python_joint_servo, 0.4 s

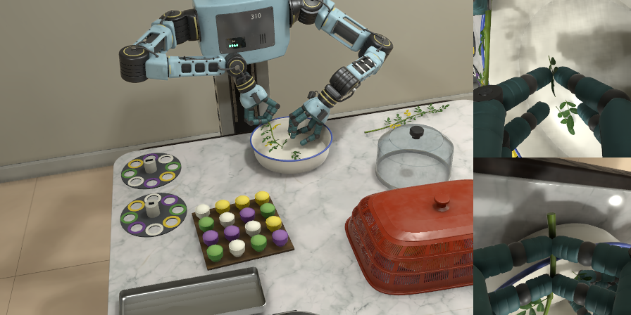R joints 90 38 -98 126 73 -61 -7, 386 0 815, 20 37 -91, -19 92 33, 0, tips 19 -6 109, 19 6 109, -19 6 109, -19 -6 109. L joints 50 46 -54 101 98 -68 -50, 474 67 814, 0 -71 -70, -1 70 -71, 1, tips 19 9 132, 19 -8 130, -19 -10 131, -19 32 131. Torso joints 569. Base. Camera 1951 -304 1786, -82 10 -57, 18 98 -9
right.servo_j([1.576, 0.658, -1.718, 2.197, 1.272, -1.073, -0.116])
right.gripper.move(0.000)
right.move_thumb(0.019, -0.006, 0.109)
right.move_index(0.019, 0.006, 0.109)
right.move_middle(-0.019, 0.006, 0.109)
right.move_ring(-0.019, -0.006, 0.109)
left.servo_j([0.867, 0.799, -0.947, 1.759, 1.706, -1.179, -0.867])
left.gripper.move(0.001)
left.move_thumb(0.019, 0.009, 0.132)
left.move_index(0.019, -0.008, 0.130)
left.move_middle(-0.019, -0.010, 0.131)
left.move_ring(-0.019, 0.032, 0.131)
torso.move(0.569)
base.move(0.000, 0.000, 0.000)

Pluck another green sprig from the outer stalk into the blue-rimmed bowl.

right.servo_j([1.572, 0.656, -1.721, 2.193, 1.270, -1.070, -0.117])
right.move_thumb(0.019, 0.000, 0.105)
right.move_index(0.019, -0.006, 0.098)
right.move_middle(-0.019, -0.004, 0.101)
right.move_ring(-0.019, 0.004, 0.102)
left.servo_j([0.863, 0.791, -0.954, 1.753, 1.689, -1.168, -0.874])
left.gripper.move(0.000)
left.move_thumb(0.019, 0.005, 0.131)
left.move_index(0.019, -0.001, 0.128)
left.move_ring(-0.019, 0.033, 0.131)
